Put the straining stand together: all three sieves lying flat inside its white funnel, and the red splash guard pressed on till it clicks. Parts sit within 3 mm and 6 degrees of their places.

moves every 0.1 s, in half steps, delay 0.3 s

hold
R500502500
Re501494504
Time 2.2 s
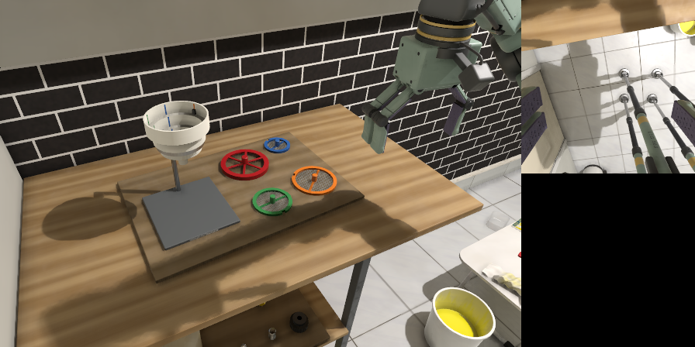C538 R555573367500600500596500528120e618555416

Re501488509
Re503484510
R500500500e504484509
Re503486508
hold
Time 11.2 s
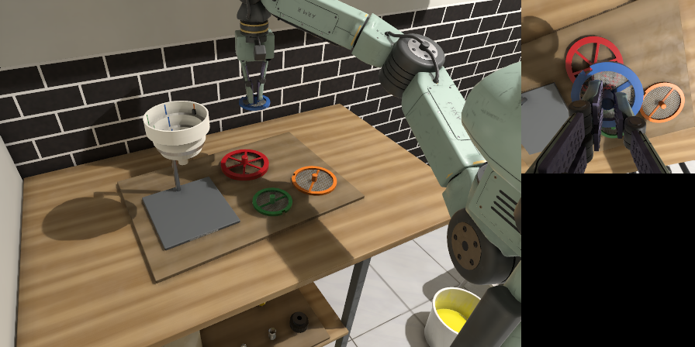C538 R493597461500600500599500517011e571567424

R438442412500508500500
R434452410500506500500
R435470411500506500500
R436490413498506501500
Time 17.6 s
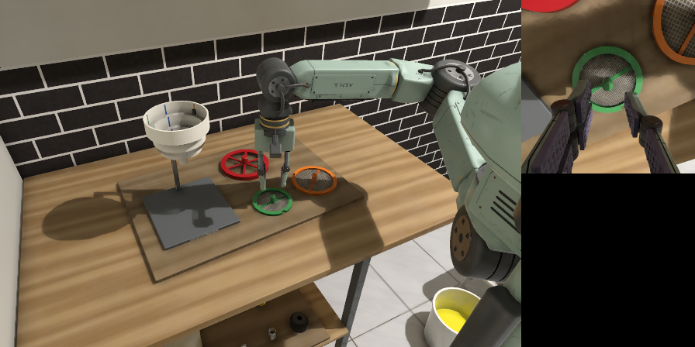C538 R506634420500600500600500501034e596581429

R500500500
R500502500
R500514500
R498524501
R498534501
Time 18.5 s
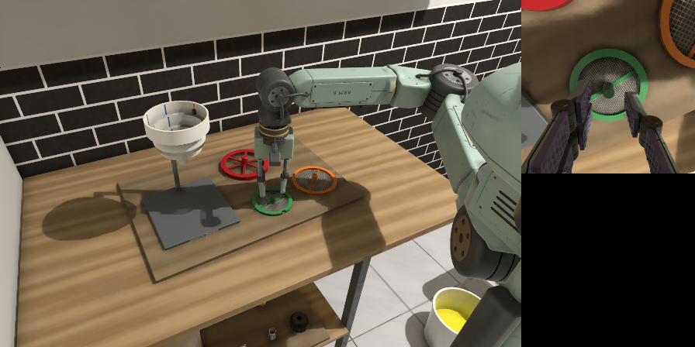C538 R506640421500600500600500501034e596584430

R500508500
hold
hold
hold
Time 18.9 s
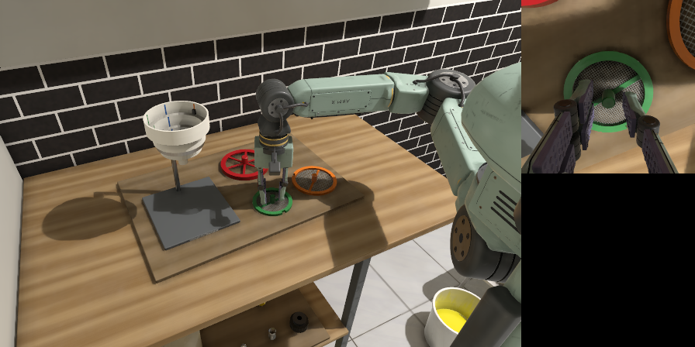C538 R506645421500600500600500501027e596586430

R500486500500512500500
R500468500500526500500
R501440502500540500500
R503416500500550500500
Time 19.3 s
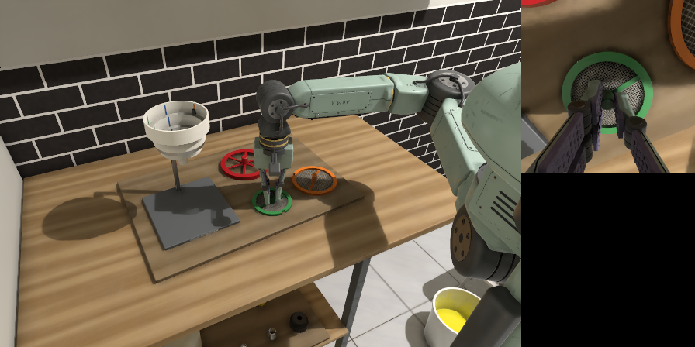C538 R506645421500600500600500501012e596586430

R503398500500558500500
R503394500500560500500
R500392500499562498500
R497390500499562498500
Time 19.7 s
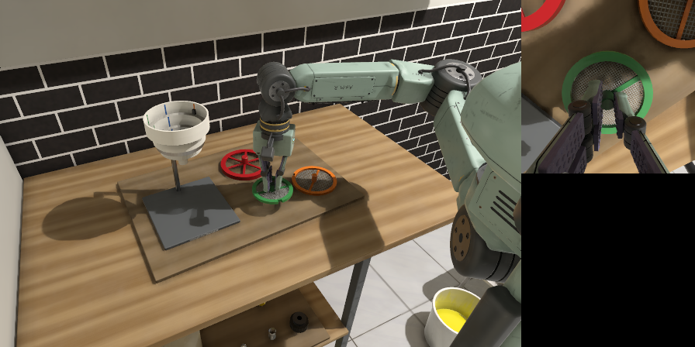C538 R506636421500600500598500479011e596579428

R489390498502562499500e478442477
R482392496502562499500e469454481
R472396493500564500500e457454479
R461402491500562500500e443464482
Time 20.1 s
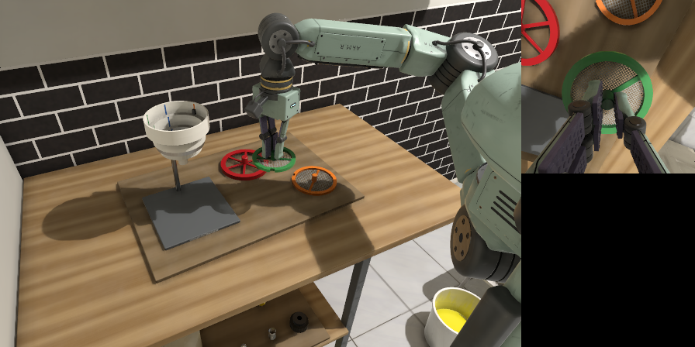C538 R506610421500600499575500433011e595564424

R447416489500562500500e430466479
R435434488500562500500e419472477
R419454485502564499500e409484477
R410472482503562500500e404486471
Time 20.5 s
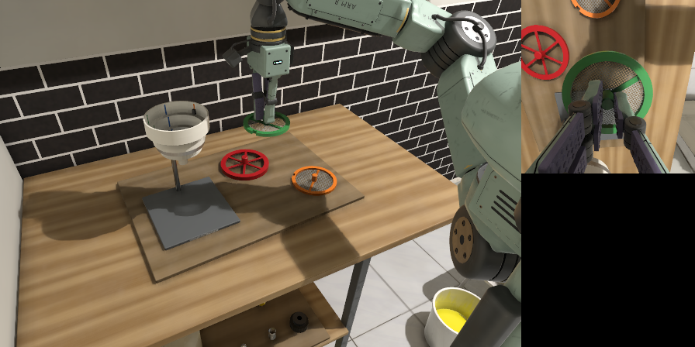C538 R502590420500600500542500409011e586555419

R400488479503562500500
R393498479501562502500
R396502479501560502500
R404504481501556502500
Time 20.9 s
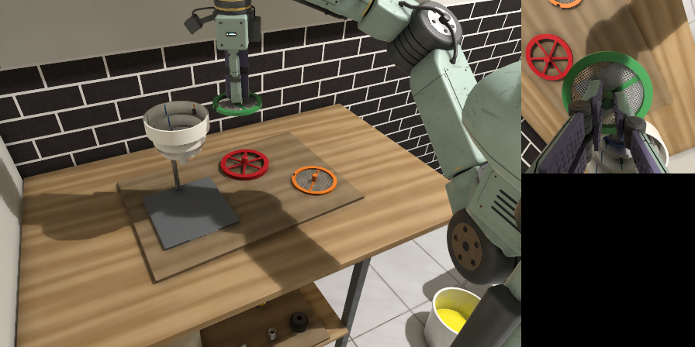C538 R484576416501600499491500400011e567550414

R431502486502544503500
R457502492501532502500
R479502498501518502500
hold
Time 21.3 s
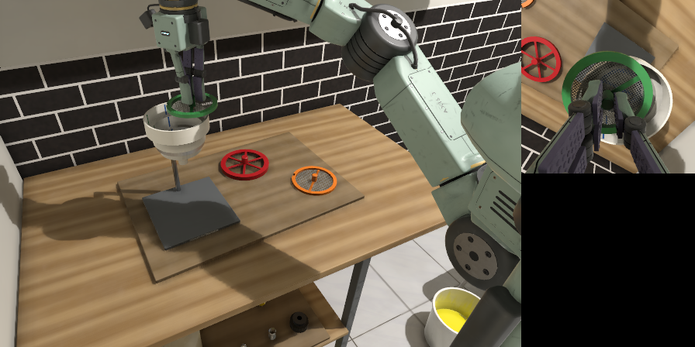C538 R463575411501600499449500414011e545550403

hold
hold
R500518500
R499536498
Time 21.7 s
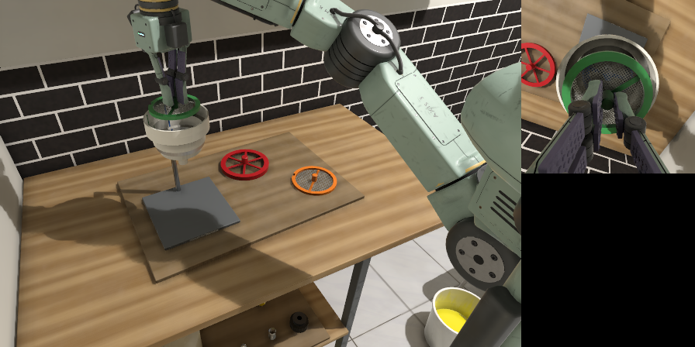C538 R457576410500600500436500423011e539550400

R500542500
R500538500
R500534500
R500530500
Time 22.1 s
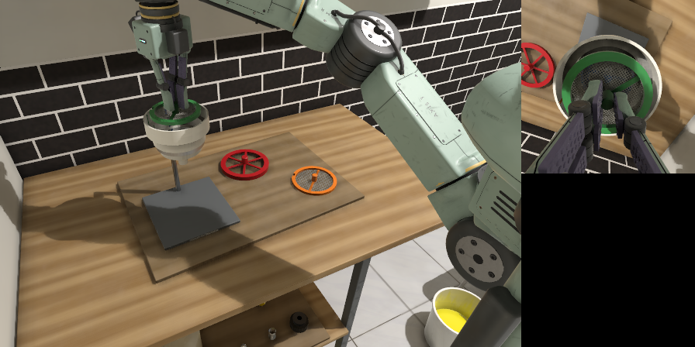C538 R457579410500600500436500423011e541552402

R500524500
R500522500
R500522500
R500520500
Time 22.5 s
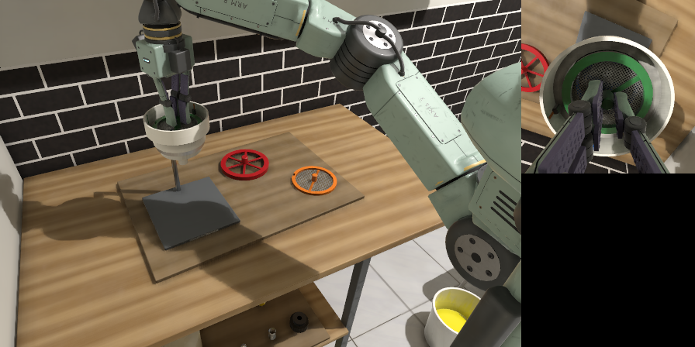C538 R457586410500600500436500423011e543554405

hold
R500502500
hold
hold
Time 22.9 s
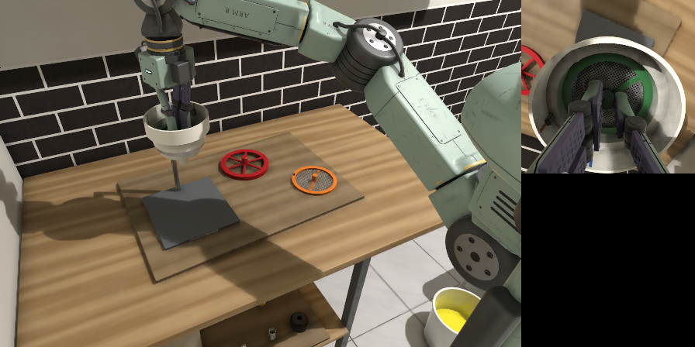C538 R457592410500600500436500423011e544556407

R500500500500500500517
hold
hold
hold
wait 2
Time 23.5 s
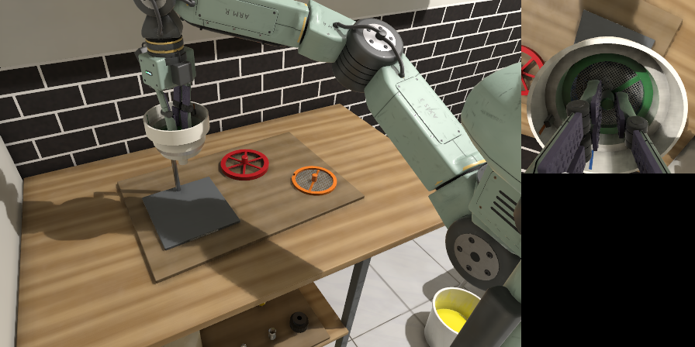C538 R457592410500600500436500423016e544556407

R500490500
R500472500
R506450501
R514434505
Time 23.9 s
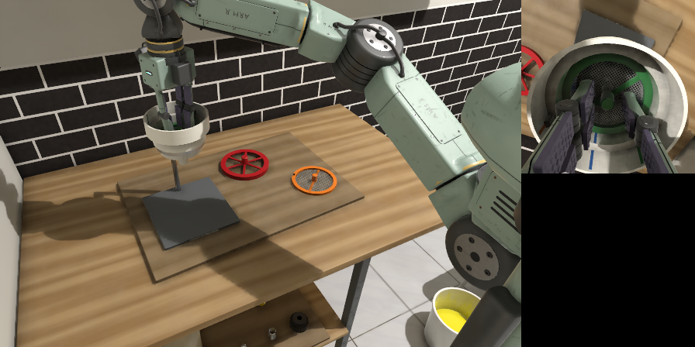C538 R457592410500600500436500423028e544556407

R531438512
R550458521
R574480533502500499506e568490532
R597496541e593500549
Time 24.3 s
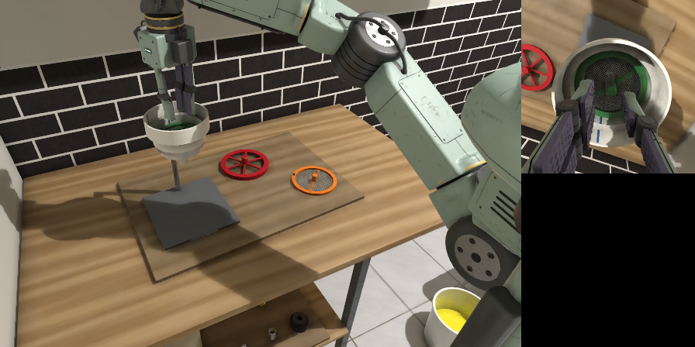C538 R459581411499600500436499423028e543552404

R610512546499500498500e604520558
R614528548e611530553
R614544548e615532545
R607556545
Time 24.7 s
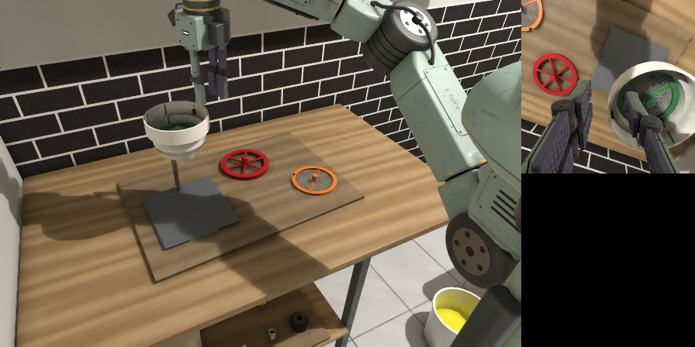C538 R476577418499600501436500423034e557550410

R599566541
R597578541
R592586537
R584588533e591538503
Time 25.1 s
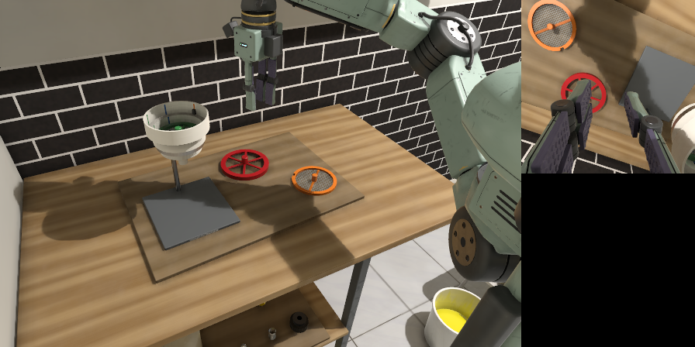C538 R500587428499600501436500423034e582556420

R581596533e586540499
R574598530
R566604526
R554606523
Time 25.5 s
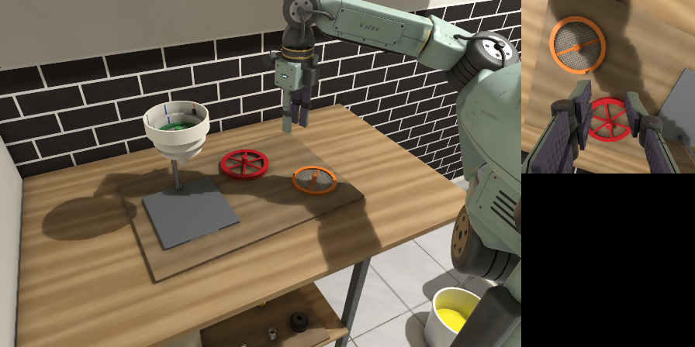C538 R519606436500600500436500423034e604565423

R539594516
R521570509
R510540503
R502516499
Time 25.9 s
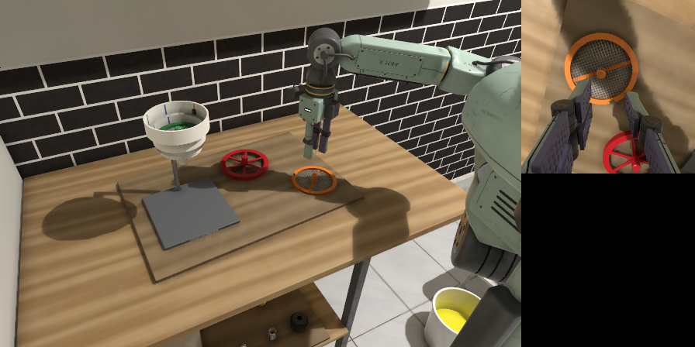C538 R532628441500600500436500423034e619576422

R500502500
hold
hold
hold
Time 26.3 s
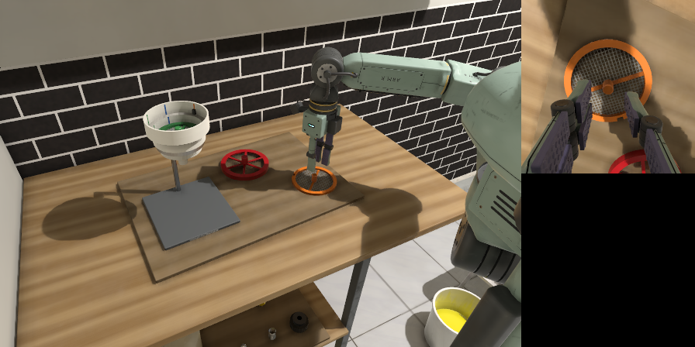C538 R534635442500600500436500423034e622581422

R500512500
R498526501
R498534501
R500536500
R500530500
R500522500500500500466
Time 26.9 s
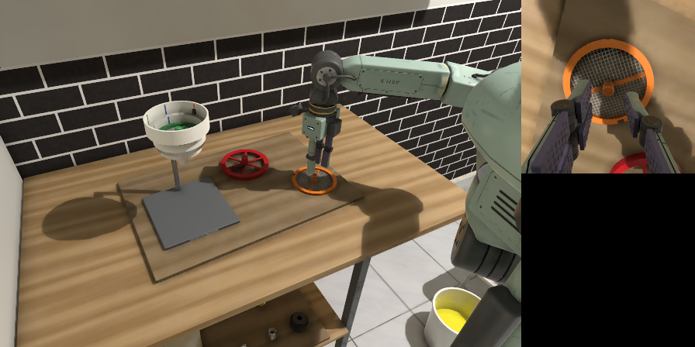C538 R534638442500600500436500423034e622583422

R500512500
R500506500
hold
hold
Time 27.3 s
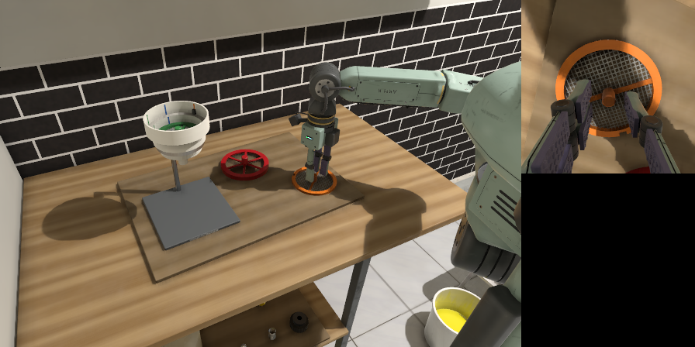C538 R534644442500600500436500423033e622585423

hold
R499484498500508500500
R496462498500518500500
R489430495500528500500
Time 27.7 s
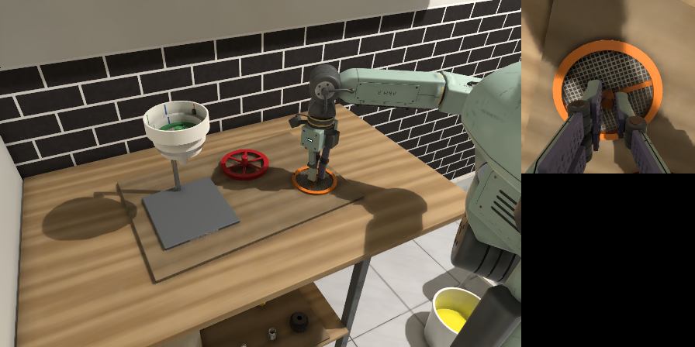C538 R534645442500600500436500423012e622586423

R482404493500538500500
R473390490500544500500
R465390486500544500500
R457392482500544500500e451438494
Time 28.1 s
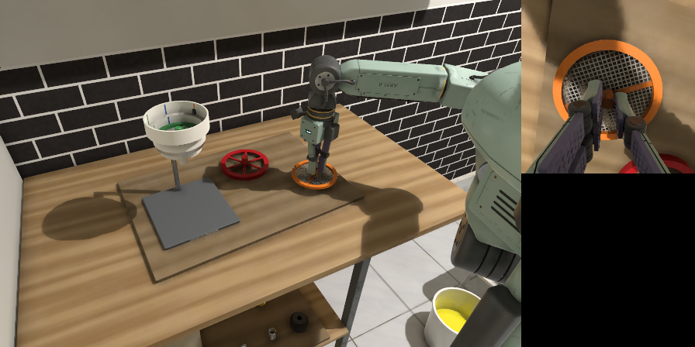C538 R533637442500600500428500431011e621581423

R450392479500546500500
R442396475500546500500
R436402473500544500500e426458497
R427410471500544500500e417468499
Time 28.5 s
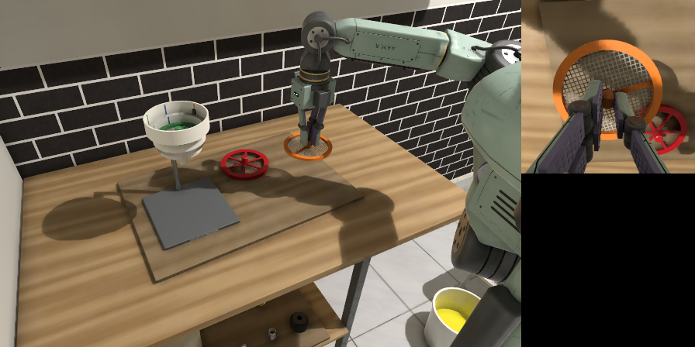C538 R526614439500600500409500458011e613567421

R422418471500544500500e410472496
R414426464500546500500e402476492
R407438461500546500500e399472480
R402454460500544500500e395476475
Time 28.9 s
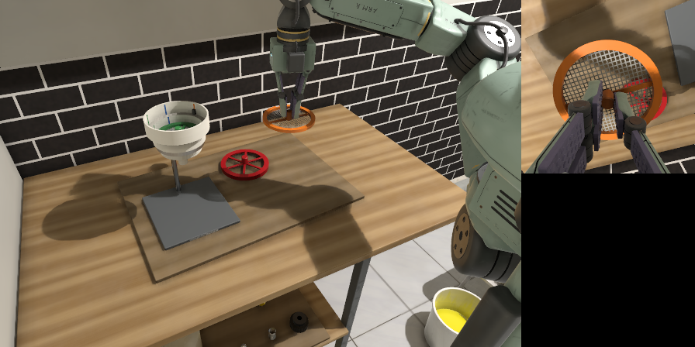C538 R512592433500600500400500491011e598556419

R394466456501544502500e387494478
R390484454503546500500e388500473
R391498456503546500500
R391500456501544502500
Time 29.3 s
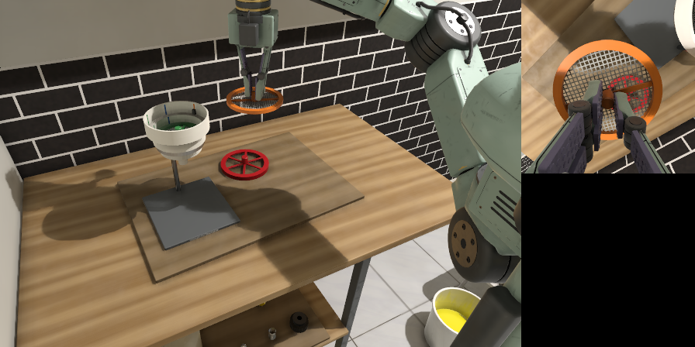C538 R492578425500600499403501525011e575551416

R399502460501540502500
R424502471501532502500
R453502483501522502500
R477502492501512502500
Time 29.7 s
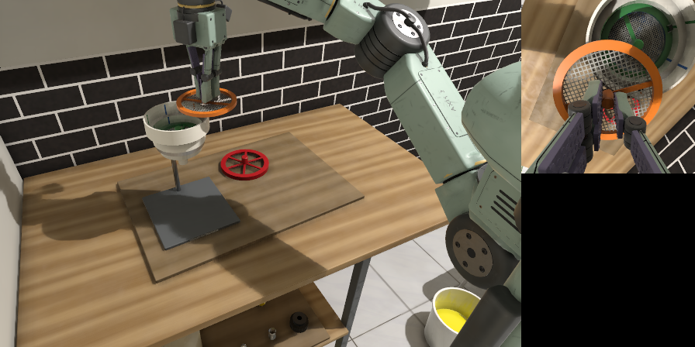C538 R469576415501600499417501556011e551550407

R492502499501504502500
hold
hold
R501508502500496500500
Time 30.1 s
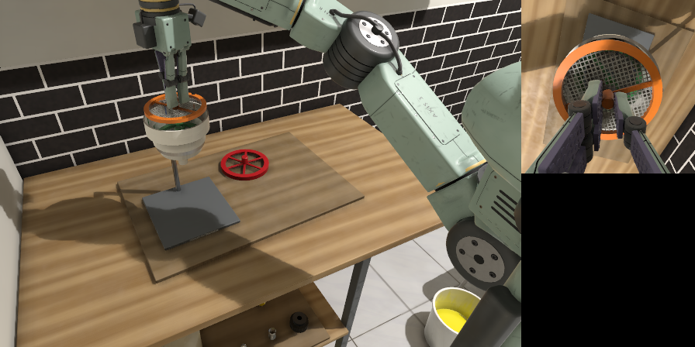C538 R457576410501600500428501570011e539551400

R501518502500494500500
R501524502500494500500
R500526500
R500528500
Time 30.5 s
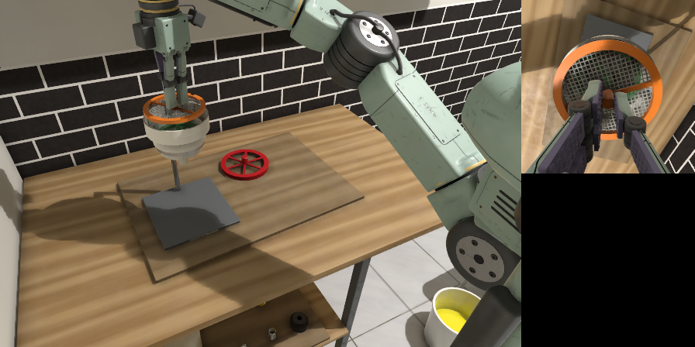C538 R457576410500600500428500569011e539551401

R500528500
R498522501
R500518500
hold
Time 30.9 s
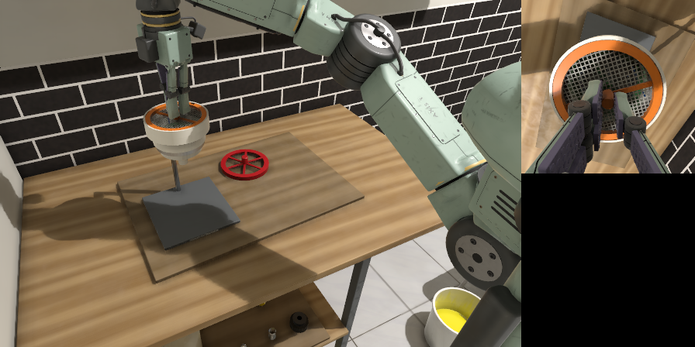C538 R457582410500600500426500567011e541553404

R500504500
hold
hold
R500502500500500500517
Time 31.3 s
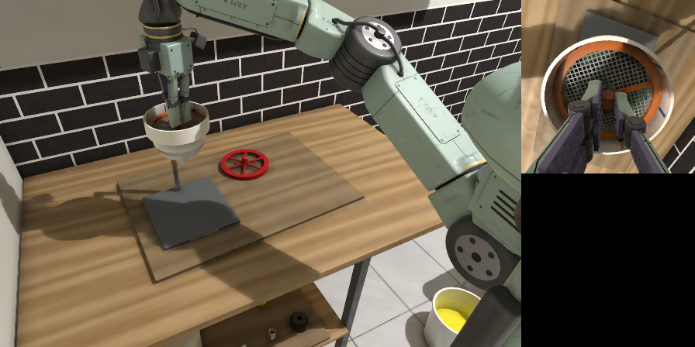C538 R457586410500600500426500567011e543555405

hold
hold
hold
hold
hold
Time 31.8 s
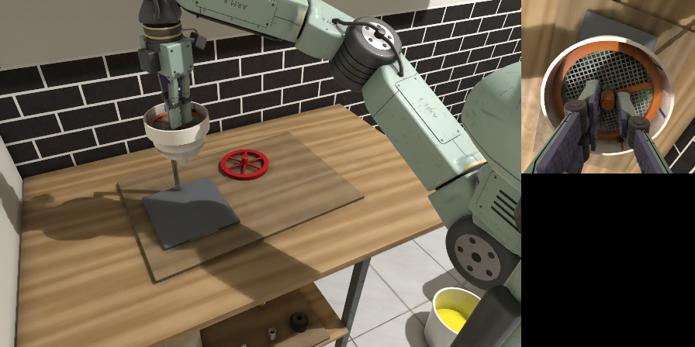C538 R457586410500600500426500567020e543555405

R500490500
R501474502
R506464508
R511460519
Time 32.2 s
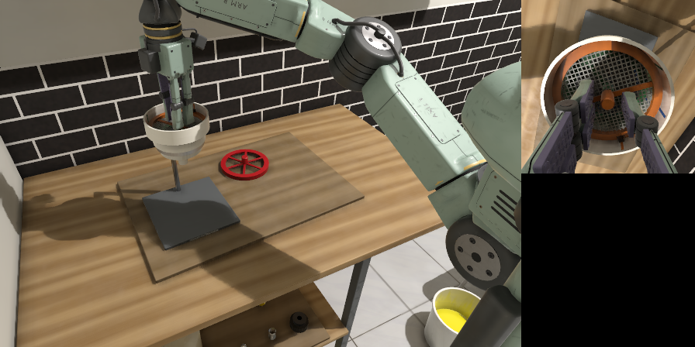C538 R457586410500600500426500567028e543555405

R524466540
R539480563
R551498584500500500506
R558510594
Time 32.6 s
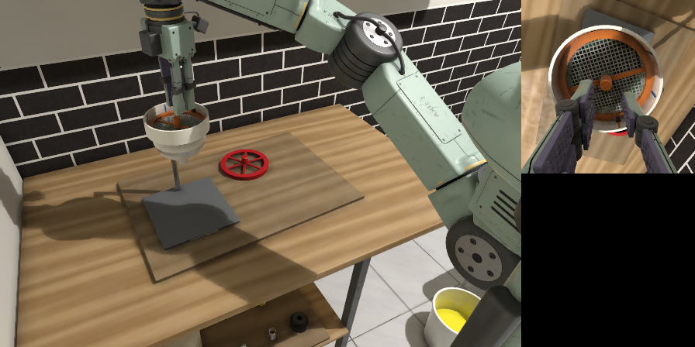C538 R459578413500600500426500567028e542552403

R561526597
R558544594
R551562584
R547576575
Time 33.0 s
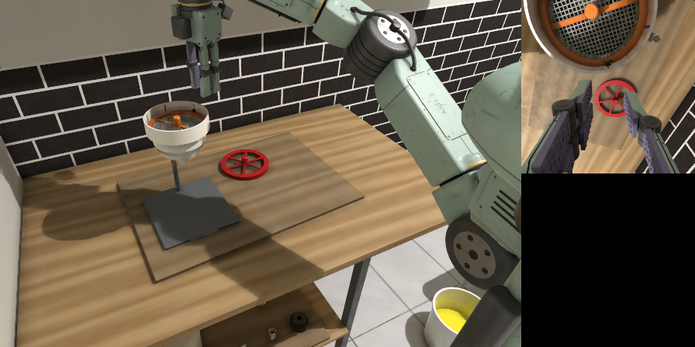C538 R468578429500600500426500567033e549552408

R540590565
R532600554
R525608541
R520612530
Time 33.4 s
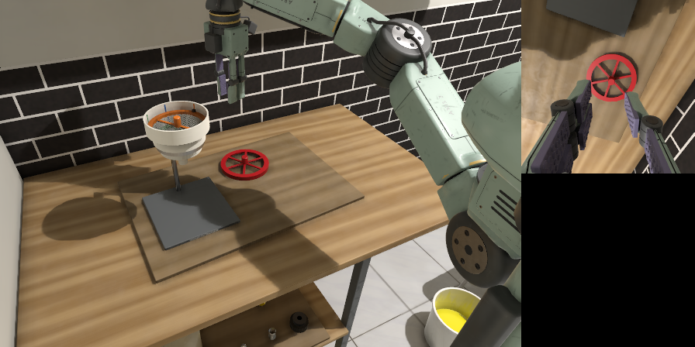C538 R481593449500600500426500567034e560558416

R513612521
R509610513
R506592508
R502564503
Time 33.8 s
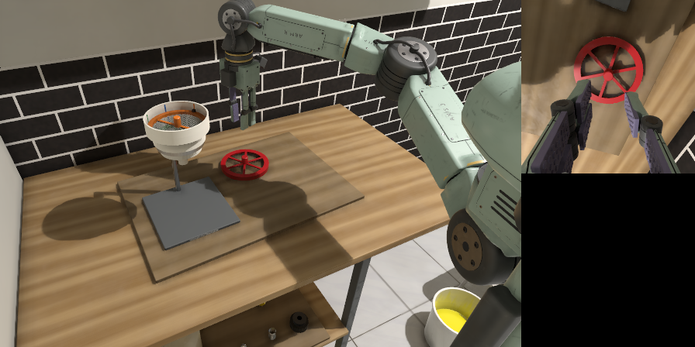C538 R486613457500600500426500567034e568568424

R500532500
R500514500
hold
hold
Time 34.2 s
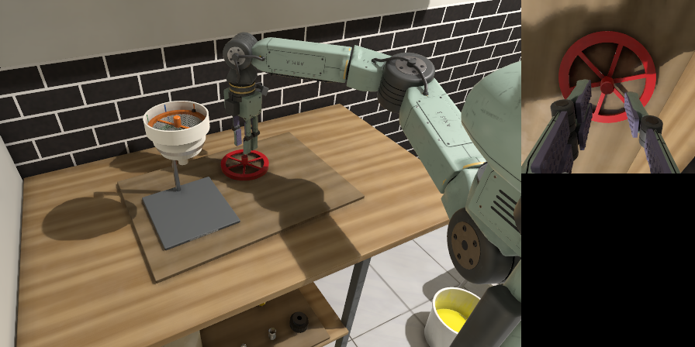C538 R487633459500600500426500567034e572577427

hold
R500512500
R502524499
R502534499
R500536500
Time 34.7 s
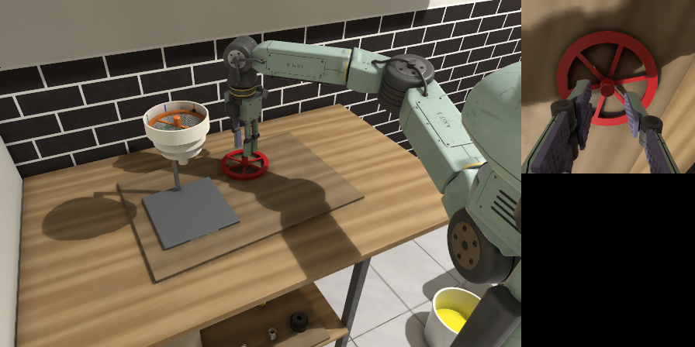C538 R487635459500600500426500567034e572577427

R499530498
R499522498500500500466
R500512500
R500508500
